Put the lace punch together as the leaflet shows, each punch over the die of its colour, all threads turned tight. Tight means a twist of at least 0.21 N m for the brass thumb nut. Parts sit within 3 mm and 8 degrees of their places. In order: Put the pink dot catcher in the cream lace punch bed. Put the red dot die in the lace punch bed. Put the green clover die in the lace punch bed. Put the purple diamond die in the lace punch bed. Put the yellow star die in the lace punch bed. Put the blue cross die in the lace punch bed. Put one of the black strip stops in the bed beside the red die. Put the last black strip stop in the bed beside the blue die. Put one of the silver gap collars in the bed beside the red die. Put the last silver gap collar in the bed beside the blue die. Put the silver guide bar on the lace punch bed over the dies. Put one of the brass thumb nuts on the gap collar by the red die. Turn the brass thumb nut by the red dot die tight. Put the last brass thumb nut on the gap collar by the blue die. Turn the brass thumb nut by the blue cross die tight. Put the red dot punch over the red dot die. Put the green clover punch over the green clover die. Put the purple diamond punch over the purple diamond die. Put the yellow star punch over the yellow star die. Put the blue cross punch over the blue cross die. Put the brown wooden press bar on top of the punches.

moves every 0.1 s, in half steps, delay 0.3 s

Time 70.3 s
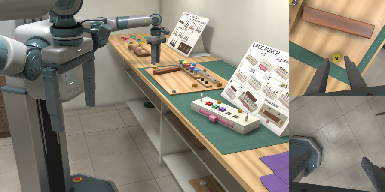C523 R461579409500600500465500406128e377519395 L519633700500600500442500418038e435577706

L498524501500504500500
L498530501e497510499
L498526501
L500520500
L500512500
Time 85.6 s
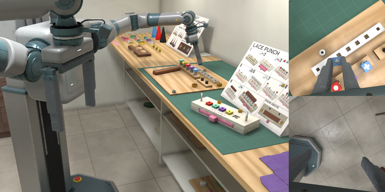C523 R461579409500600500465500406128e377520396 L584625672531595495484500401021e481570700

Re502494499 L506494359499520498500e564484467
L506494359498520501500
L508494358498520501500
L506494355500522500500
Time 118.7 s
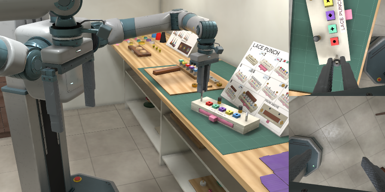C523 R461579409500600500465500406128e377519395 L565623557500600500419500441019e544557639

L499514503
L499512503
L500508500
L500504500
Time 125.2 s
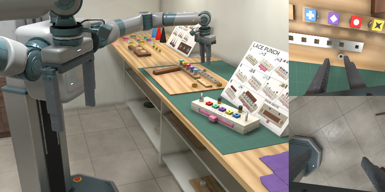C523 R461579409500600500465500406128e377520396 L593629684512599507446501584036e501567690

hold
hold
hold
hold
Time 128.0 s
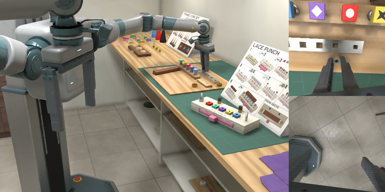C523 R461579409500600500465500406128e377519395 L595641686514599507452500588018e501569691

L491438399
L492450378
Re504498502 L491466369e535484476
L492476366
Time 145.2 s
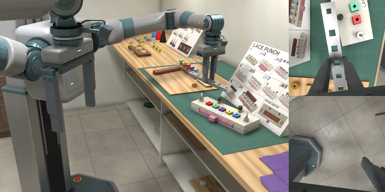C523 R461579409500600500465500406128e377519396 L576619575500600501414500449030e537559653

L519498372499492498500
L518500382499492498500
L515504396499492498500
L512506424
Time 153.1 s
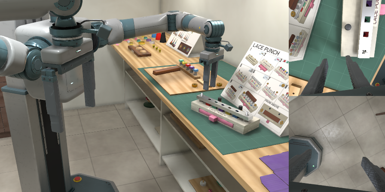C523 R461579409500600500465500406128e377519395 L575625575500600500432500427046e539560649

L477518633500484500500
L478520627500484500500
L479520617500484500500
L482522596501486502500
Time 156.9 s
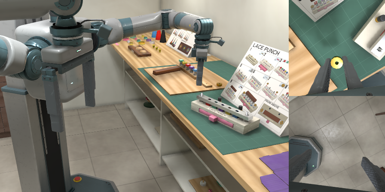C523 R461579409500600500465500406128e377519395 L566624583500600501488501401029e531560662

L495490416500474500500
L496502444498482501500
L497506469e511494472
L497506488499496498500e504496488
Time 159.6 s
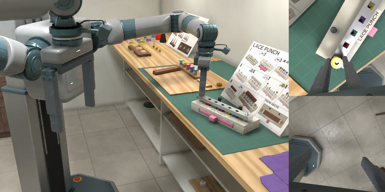C523 R461579409500600500465500406128e377519395 L565626557499600500465500406029e544560639

L500500500498636501500
L500500500498636501500e502508499
L500500500498636501500
L500500500498636501500
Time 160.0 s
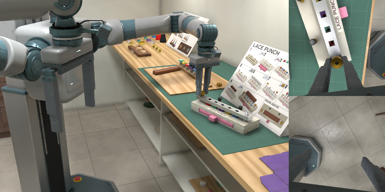C523 R461579409500600500465500406128e377519396 L565626557500600500408500460029e544560639

L498500501498636501500e500502500
L498500501498636501500
L498500501498636501500
L498500501500636500500
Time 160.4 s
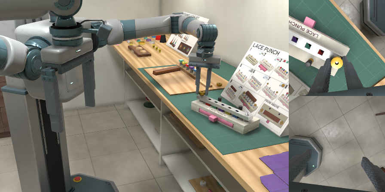C523 R461579409500600500465500406128e377519395 L565626557500600500408500540029e544562639

L498500501500636500500
L498500501500636500500e502506496
L498500501498634501500
L498500501498634501500
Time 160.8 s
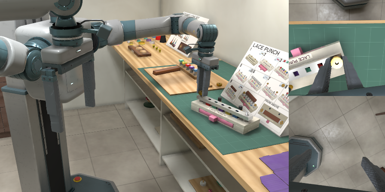C523 R461579409500600500465500406128e377519396 L565626557500600500466500594029e544562639

L498500501498634501500
L498500501497636499500e501502497
L498500501497628499500
L499500503498590501500
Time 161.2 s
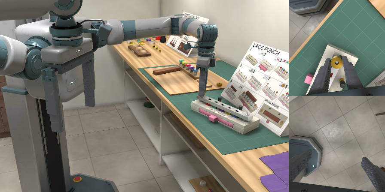C523 R461579409500600500465500406128e377519395 L565626557499600500545500589029e544563639

L499500503500546500500
hold
hold
hold
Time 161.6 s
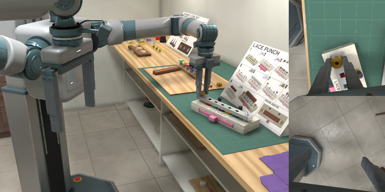C523 R461579409500600500465500406128e377519395 L565626557500600500591500541029e544564639

L499500503500500500510
hold
hold
hold
L498498501500492500500
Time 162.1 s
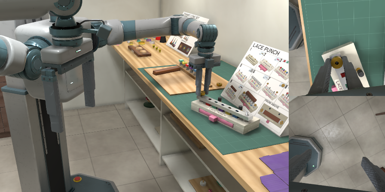C523 R461579409500600500465500406128e377519395 L565626557500600500592500538039e544564639

L498496501500456500500
L498496501500416500500
L498498501500386500500
L498498501500374500500e501494497
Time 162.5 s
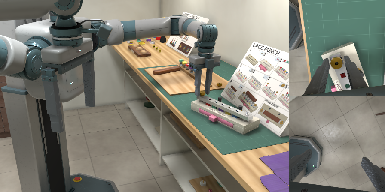C523 R461579409500600500465500406128e377519395 L565626557500600500591500541039e544564639

L498498501500370500500
L498496501500370500500
L498498501500370500500
L499498503500370500500e501494497
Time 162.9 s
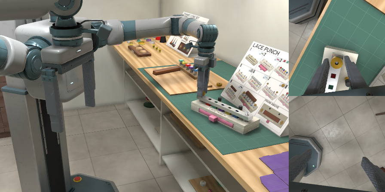C523 R461579409500600500465500406128e377519395 L565626557500600500546500589039e544564639

L499498503500370500500
L498498501500370500500
L498498501500370500500
L498498501500370500500e501496497
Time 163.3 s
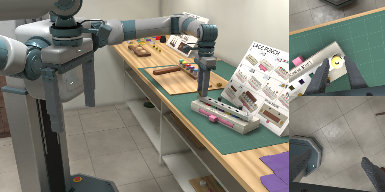C523 R461579409500600500465500406128e377519395 L565626557500600500470500595039e544563639

L498498501500370500500
L498498501500370500500
L498496501500370500500e501492497
L499496503500370500500
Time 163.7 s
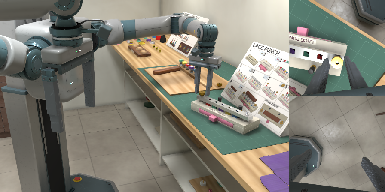C523 R461579409500600500465500406128e377519395 L565626557499600500411499546039e544562639

L499496503500370500500
L499498503500370500500
L498498501502370499500e501494497
L498498501502370499500
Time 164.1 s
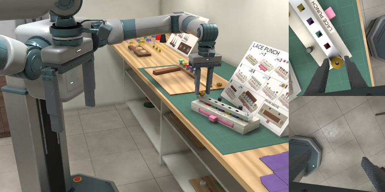C523 R461579409500600500465500406128e377519395 L565625557499600500405499470039e544561639

L498498501500370500500
L498498501500370500500e499488498
L499498503500370500500
L498496501500370500500
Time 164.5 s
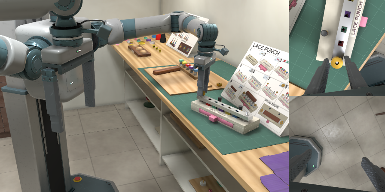C523 R461579409500600500465500406128e377519395 L565625557500600500454500411039e544560639

L497498502500370500500
L499498503500378500500
L499498503500414500500
hold
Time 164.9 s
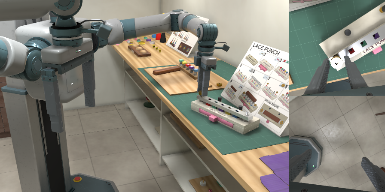C523 R461579409500600500465500406128e377519396 L565625556500600500530500405039e544558639

L498498501500486500500
hold
hold
L498498501500500500461
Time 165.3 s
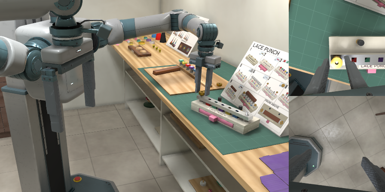C523 R461579409500600500465500406128e377519396 L565625557500600499571500429039e543558639

hold
hold
hold
L498498501500508500500
L498498501500544500500
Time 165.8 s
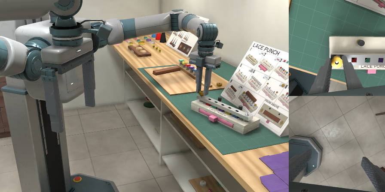C523 R461579409500600500465500406128e377519396 L565625557500600500571500430027e544558639

L498498501500586500500e502502496
L498498501500616500500
L498498501500626500500
L498498501499628498500
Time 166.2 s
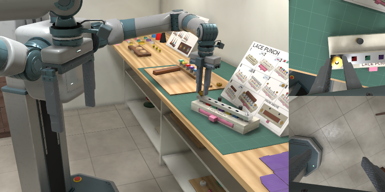C523 R461579409500600500465500406128e377519396 L565625557499600500561500420027e544558639

L498498501499630498500e500502500
L498498501500630500500
L498498501500630500500
L498498501498630501500
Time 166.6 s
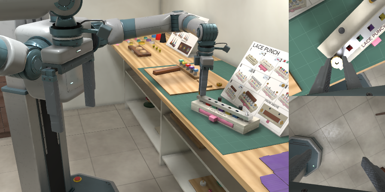C523 R461579409500600500465500406128e377519395 L565625557500600500490500401027e544559639

L498498501498630501500
L499498503498630501500e500504500
L499498503498630501500
L499498503498630501500
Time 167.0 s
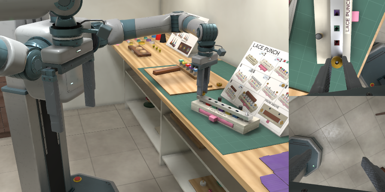C523 R461579409500600500465500406128e377519395 L565625557500600500422500437027e544560639

L499498503498630501500
L499498503498630501500
L499498503500630500500e502506496
L499498503500630500500
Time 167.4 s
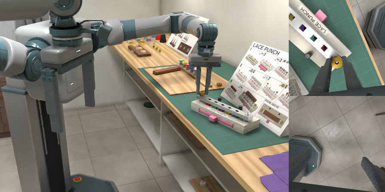C523 R461579409500600500465500406128e377519396 L565625557500600500401500510027e544561639

L499498503500630500500
L499500503500630500500e502504496
L501500502500630500500
L501500502500630500500
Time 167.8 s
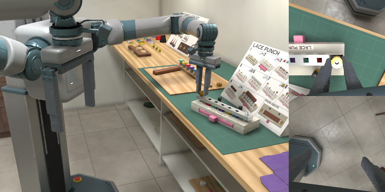C523 R461579409500600500465500406128e377519395 L565625557500600500437500578027e544562639

L501500502500630500500
L499500503498630501500e501502497
L499500503498630501500
L499500503498630501500
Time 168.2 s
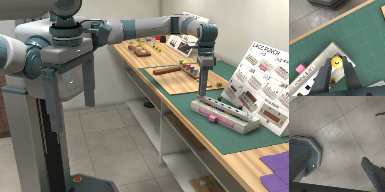C523 R461579409500600500465500406128e377518395 L565625557500600500510500599027e544563639

L499500503497622499500
L500500500497586499500
hold
L500498500500514500500
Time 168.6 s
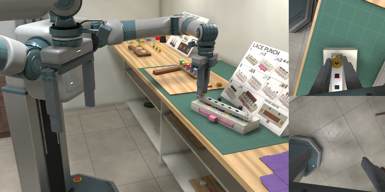C523 R461579409500600500465500406128e377519395 L565625557500600500577500563027e544564639

hold
hold
L498498501
hold
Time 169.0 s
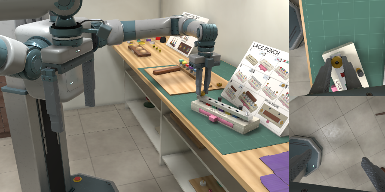C523 R461579409500600500465500406128e377519395 L565625557500600500592500539027e544564639

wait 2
L498498501500500500512
hold
L498500501500498500500
L499500503500464500500
L499500503500422500500
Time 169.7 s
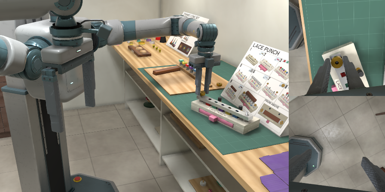C523 R461579409500600500465500406128e377519395 L565625557500600500592500539039e544564639

L499498503500388500500
L498498501500374500500
L498498501500370500500e501494497
L498498501500370500500
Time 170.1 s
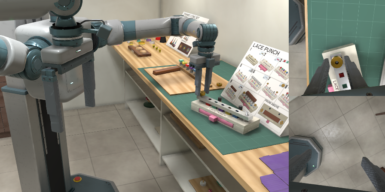C523 R461579409500600500465500406128e377519395 L565625557500600500583500555039e544564639

L498498501500370500500
L498498501500370500500
L498498501500370500500e500494500
L499498503500370500500
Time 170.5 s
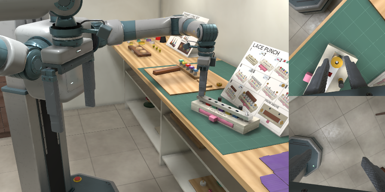C523 R461579409500600500465500406128e377519395 L565626557500600500522500598039e544564639

L499498503500370500500
L499500503500370500500
L498500501500370500500
L498498501500372500500e501494497
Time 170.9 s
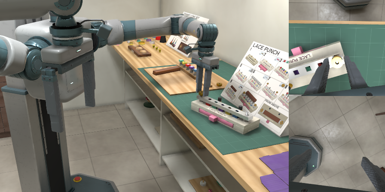C523 R461579409500600500465500406128e377519395 L565625556500600500446500584039e544563639

L498498501500372500500
L498498501500370500500
L498498501500370500500
L498498501500370500500e501494497
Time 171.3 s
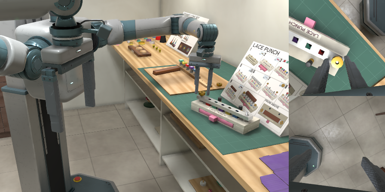C523 R461579409500600500465500406128e377519395 L565626557499600500402499522039e544563639

L499498503500370500500
L499498503500370500500
L499498503502370499500
L498498501502370499500e501492497
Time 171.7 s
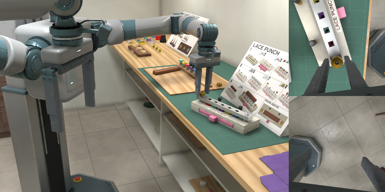C523 R461579409500600500465500406128e377519395 L565625557499600500416499446039e544562639

L498498501502370499500
L498498501500370500500
L498500501500370500500
L499500503500370500500e501494497
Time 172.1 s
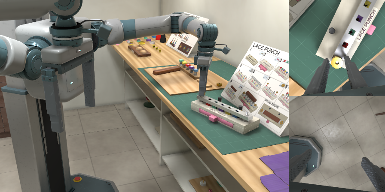C523 R461579409500600500465500406128e377519395 L565625557500600500478500402039e544561639

L499500503500370500500
L498498501500374500500
L498498501500406500500
L498498501500448500500
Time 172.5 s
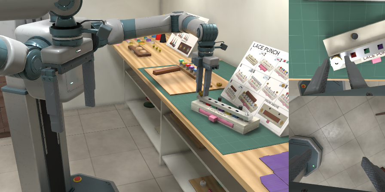C523 R461579409500600500465500406128e377519395 L565626557500600500554500416039e544560639

hold
hold
hold
L498498501500500500461
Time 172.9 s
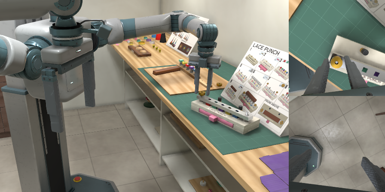C523 R461579409500600500465500406128e377519395 L565626557500600500592500461039e544559639

hold
hold
hold
L498498501500504500500
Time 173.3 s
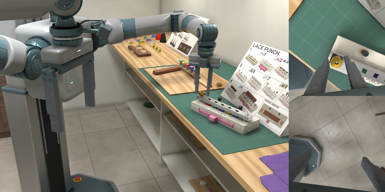C523 R461579409500600500465500406128e377519395 L565626557500600500593500462030e544559639

L499498503500536500500e501496497
L499498503500578500500
L498498501500610500500
L498498501499624498500
L498498501499628498500
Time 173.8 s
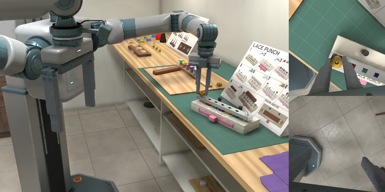C523 R461579409500600500465500406128e377519395 L565626557499600500591500457027e544559639

L498498501498630501500e501502497
L498498501498630501500
L498498501498630501500
L498498501497630499500
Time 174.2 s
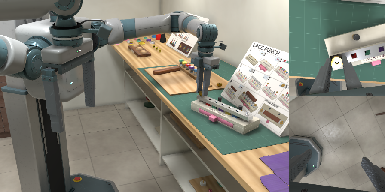C523 R461579409500600500465500406128e377519395 L565626557500600500542500409027e544560639

L498498501498630501500
L498498501498630501500e502504496
L498498501498630501500
L498498501498630501500
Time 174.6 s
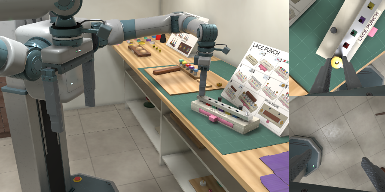C523 R461579409500600500465500406128e377519396 L565626557500600500466500406027e544561639

L498498501498630501500
L498498501498630501500
L498498501498632501500e500504500
L498498501498632501500
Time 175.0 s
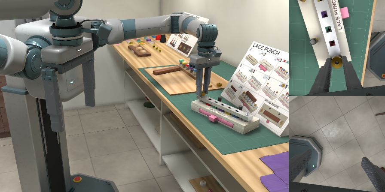C523 R461579409500600500465500406128e377519395 L565626557500600500409500458027e544562639

L498498501498630501500
L498498501498630501500
L498498501498630501500e500504500
L498498501500630500500
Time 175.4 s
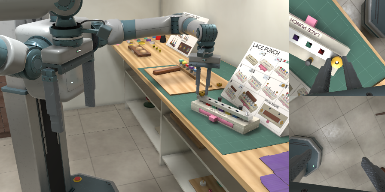C523 R461580409500600500465500406128e377519395 L565626557500600500406500535027e544563639

L498498501500630500500
L498498501500630500500
L498498501500630500500e502502496
L498498501500630500500
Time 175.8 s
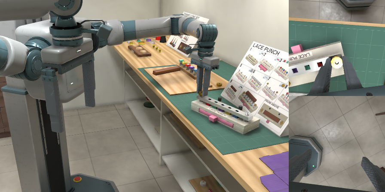C523 R461580409500600500465500406128e377519396 L565626557500600500459500591027e544563639

L498498501500630500500
L498498501500630500500
L498498501500628500500
L498498501500596500500
